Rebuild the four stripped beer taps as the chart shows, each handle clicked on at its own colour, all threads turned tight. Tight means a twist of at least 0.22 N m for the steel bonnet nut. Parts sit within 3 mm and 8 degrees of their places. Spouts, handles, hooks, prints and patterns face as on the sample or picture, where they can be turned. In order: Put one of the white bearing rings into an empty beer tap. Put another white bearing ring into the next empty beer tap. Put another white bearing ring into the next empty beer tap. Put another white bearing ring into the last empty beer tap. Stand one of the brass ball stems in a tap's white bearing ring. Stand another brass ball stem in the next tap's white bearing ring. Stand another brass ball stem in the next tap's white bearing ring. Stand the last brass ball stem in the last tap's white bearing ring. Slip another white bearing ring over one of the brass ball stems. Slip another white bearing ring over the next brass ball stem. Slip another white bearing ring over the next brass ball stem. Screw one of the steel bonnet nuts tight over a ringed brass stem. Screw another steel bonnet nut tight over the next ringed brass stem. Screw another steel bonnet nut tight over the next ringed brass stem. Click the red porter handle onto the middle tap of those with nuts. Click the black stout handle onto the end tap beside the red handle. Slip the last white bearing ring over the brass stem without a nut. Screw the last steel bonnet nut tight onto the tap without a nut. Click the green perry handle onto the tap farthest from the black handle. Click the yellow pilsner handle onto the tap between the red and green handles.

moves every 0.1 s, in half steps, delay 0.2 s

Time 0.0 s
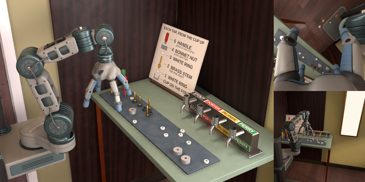C527 R467676585500600500450500587161t500407658i593500658m500593658r407500658e399634577

hold
B500500496
B500500486
B500500472
B500500459
R499500498 B500500449
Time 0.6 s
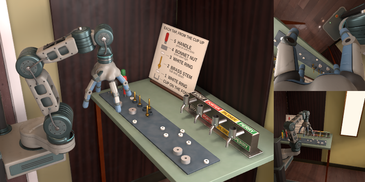C527 R467676582500600500453500588161t500407658i593500658m500593658r407500658e399634577

B500500440
B500500433
R502500499 B500500428
B500500427
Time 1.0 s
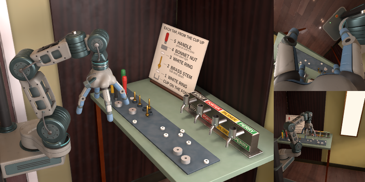C527 R463676566500600500468500595161t500407658i593500658m500593658r407500658e395634573

B500500428
B500500431
B500500436
B500500444
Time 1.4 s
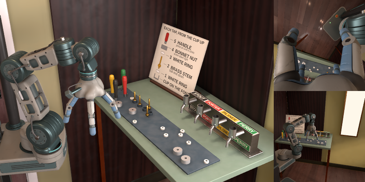C527 R454676546500600500490500599161t500407658i593500658m500593658r407500658e389634568

B500500454
B500500466
B500500480
R501500502 B501500493
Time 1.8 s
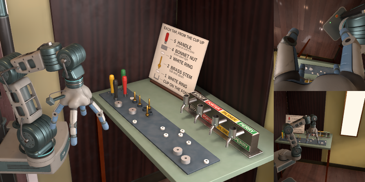C527 R444676533500600500506500600161t500407658i593500658m500593658r407500658e384634565

B507500500
R501500502 B520500502
B534500504
B545500505
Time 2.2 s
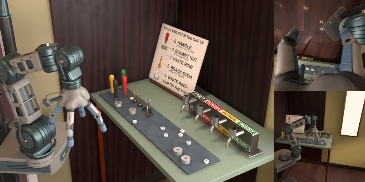C527 R445676532500600500509500600161t500407658i593500658m500593658r407500658e384634565

B553500505
B557500505
B558500505
B556500505
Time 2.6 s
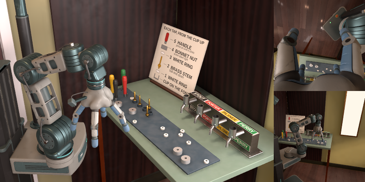C527 R470676531500600500507500600161t500407658i593500658m500593658r407500658e410634563

B551500505
B541500504
B529500503
B516500501
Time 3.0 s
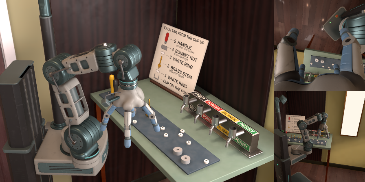C527 R492676530500600500506500600161t500407658i593500658m500593658r407500658e428634562

hold
hold
hold
hold
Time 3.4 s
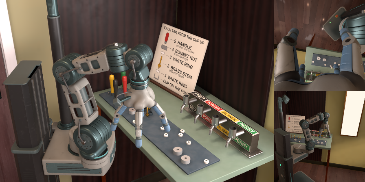C527 R498676530500600500506500600161t500407658i593500658m500593658r407500658e437634561

hold
hold
R500498500
R500490500e500490500
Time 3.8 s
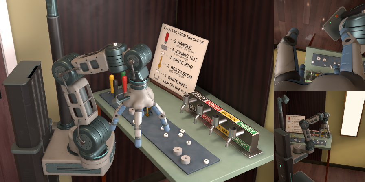C527 R498676530500600500506500600161t500407658i593500658m500593658r407500658e437634561

R500476500e500474500
R500464500e500462500
R500466500e500464500
R500478500e500476500
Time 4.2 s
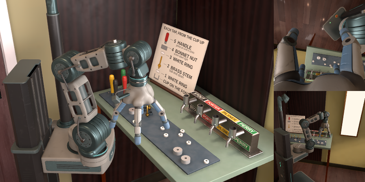C527 R498671530500600500506500600161t500407658i593500658m500593658r407500658e437629561

hold
hold
hold
hold
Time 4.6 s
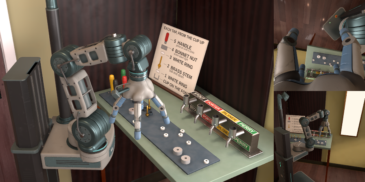C527 R498669530500600500506500600161t500407658i593500658m500593658r407500658e437626561

hold
Ri505500498r495500498
Ri514500493r486500493
Ri520500489r480500489
Ri520500488r480500488
Ri518500488r482500488
Ri513500490r487500490
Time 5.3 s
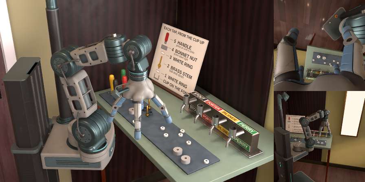C527 R498668530500600500506500600161t500407658i604500653m500593658r396500653e437626561

Ri509500493r491500493
hold
hold
Re494498489
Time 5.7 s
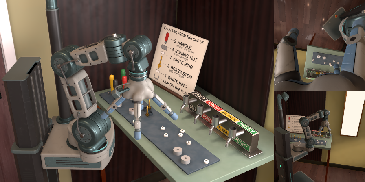C527 R498668530500600500506500600161t500407658i623500640m500593658r377500640e437626561

Re488496479
Re487494477
Re488494479
Re488494479
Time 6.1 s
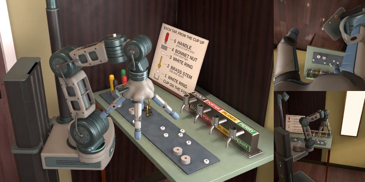C527 R498668530500600500506500600161t500407658i624500639m500593658r376500639e436626559

Re489496480
R500496500t500511500m500490500
R500490503t500512500m500488500
R502484512t500511500m500489500
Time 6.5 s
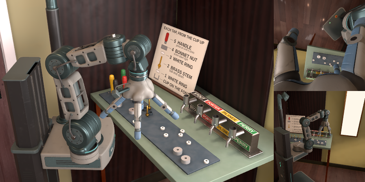C527 R498668530500600500506500600161t500407658i624500638m500593658r376500638e433625554

R499484524500498500500t500510499m500490499
R499488540t500511500m500489500
R497496554500496500500t500511500m500489500
R498502564500494500500t500512500m500489500
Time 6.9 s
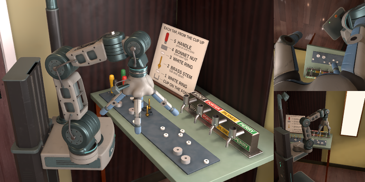C527 R498666533500600500505500600141t500420658i624500638m500581658r376500638e433625554

R495504571t500511500m500489500e483506485
R496508575503496500500t500511500m500489500
R496512575503494500500t500512500m500489500
R499516575501494502500t500512500m500489500
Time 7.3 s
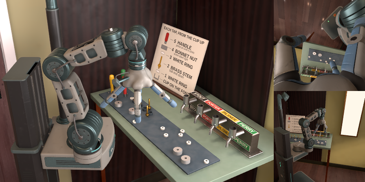C527 R497666546500600499502501600114t500435658i624500638m500568658r376500638e430626553

R496518575501494502500t500512500m500489500
R496518575503492500500t500512492m500488500
R498520574503492500500t500512482m500488493
R498522574503494500500t500512475m500488485
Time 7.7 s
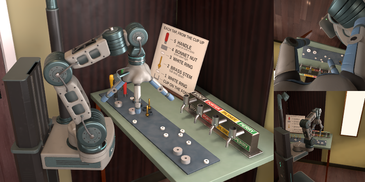C527 R496669564500600499497501600084t500451658i624500638m500554658r376500638e431629546

R495524573501494502500t500512477m500489479
R495524573501492502500t500511486m500488475
R498526574503492500500t500511494m500488482
R499528572503494500500t500506498m500489489
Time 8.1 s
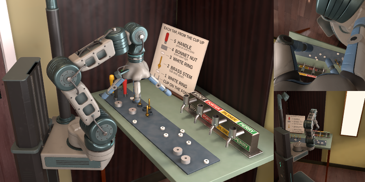C527 R495673578500600499493501600056t500465634i624500638m500540646r376500638e437630542

R498528571500494500500t500505499m500490495
R497530572500492500500t500505497i499500501m500495495r501500501
R495532571503492500500t500501500i500500499m500496499r500500499
R497534569503494500500t500503498i499500501m500495497r501500501
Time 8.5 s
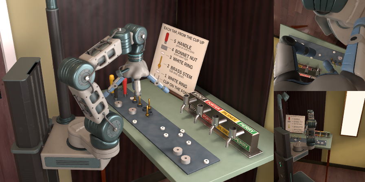C527 R495679593500600499488501599033t500475628i624500638m500527628r376500638e448629541

R498536568500492500500t500498501i501500499m500499501r499500499
R497538567500492500500t500499501m500500501
R496540565502494499500
R496540562503494500500
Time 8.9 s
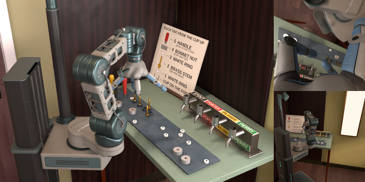C527 R494688610500600499482501598026t500478626i624500638m500522626r376500638e462626548

R499542562503494500500
R498546561503494500500
R497548557500494500500
R497550554500494500500
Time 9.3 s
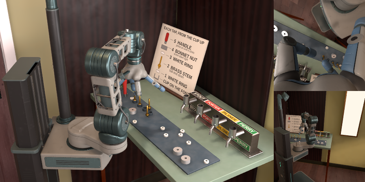C527 R493696622500600500478500597028t500477627i624500638m500523627r376500638e468625555

R499554552503494500500
R498558548503494500500
R498560542502494499500
R499562540502494499500
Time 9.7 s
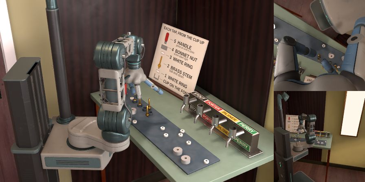C527 R492707635500600499473501596028t500477627i624500638m500523627r376500638e473624568

R500564531
R499562521501496502500
R500554516
R499540508502498499500
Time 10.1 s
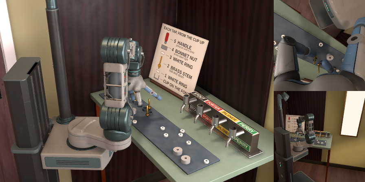C527 R492722644500600499469501595028t500477627i624500638m500523627r376500638e478625582

R500520503502498499500
hold
hold
hold
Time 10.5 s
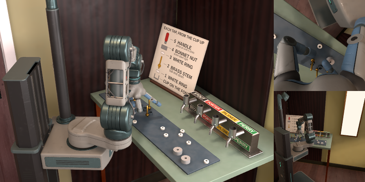C527 R492729645500600500467500594028t500477627i624500638m500523627r376500638e479625586

hold
R500498500e499506496
Re498516488
R500498500e497524484
Re496530483
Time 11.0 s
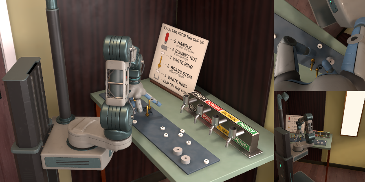C527 R492729645500600500467500594028t500477627i624500638m500523627r376500638e479626586

Re496532483
Re496532485
R500500500e498528488
R500502500e499522493
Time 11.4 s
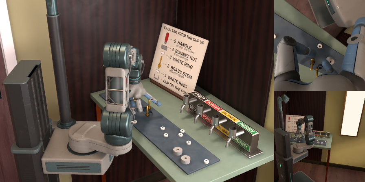C527 R492729645500600500467500594028t500477627i624500638m500523627r376500638e478632582

Re499514496
R500500500
hold
hold
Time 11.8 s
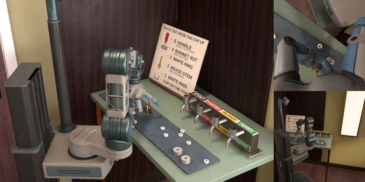C527 R492729645500600500467500594028t500477627i624500638m500523627r376500638e478637580

hold
R500514500
R500526500
R501526502
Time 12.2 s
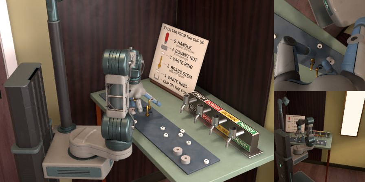C527 R492729645500600500467500594028t500477627i624500638m500523627r376500638e478637580

R500516500
R500508500
hold
R500500500
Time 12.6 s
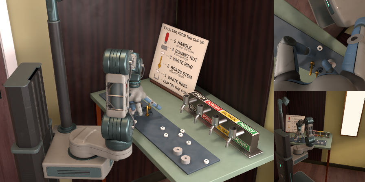C527 R492734645500600500467500594028t500477627i624500638m500523627r376500638e478637582

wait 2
R498522501502500496500
R498540501504500492500
R497530500502500493500
hold
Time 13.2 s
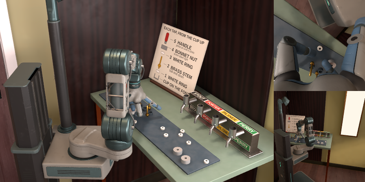C527 R492736646501600501467500595028t500477627i624500638m500523627r376500638e478637583

R500500500
hold
hold
R500498500
Re499514493
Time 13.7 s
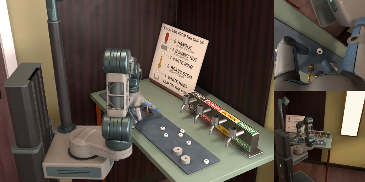C527 R492740646504600502467500594028t500477627i624500638m500523627r376500638e478637584

Re497524487
Re497532484
Re497532484
Re499534486
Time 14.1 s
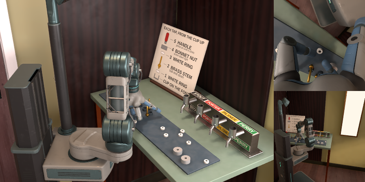C527 R492740646504600502467500594028t500477627i624500638m500523627r376500638e477641582

Re498530488
R500502500e498526491
Re499518496
hold
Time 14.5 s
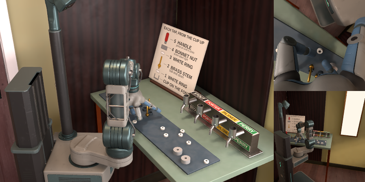C527 R492740646504600502467500595028t500477627i624500638m500523627r376500638e477648579

hold
hold
hold
R500516500500500497500
R500530500
